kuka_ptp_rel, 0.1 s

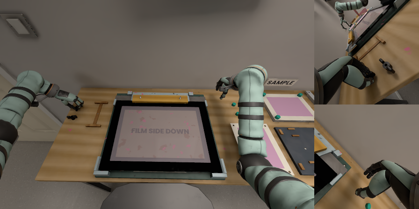R joints 31 13 12 98 45 -108 33, 553 -300 196, 0 0 -100, 100 -1 0, 41, tips 12 12 105, 18 67 105, 3 66 106. L joints 48 47 -23 37 126 -106 -66, 521 412 118, 0 0 -100, -13 99 0, 8, tips 13 -29 104, 18 -48 105, 3 -52 105. Torso joints 304. Base. Head 0 48. Camera 106 1 677, 62 0 -79, 0 -100 0

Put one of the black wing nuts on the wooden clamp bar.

R: GRIP(41.7)
L: GRIP(0.0)
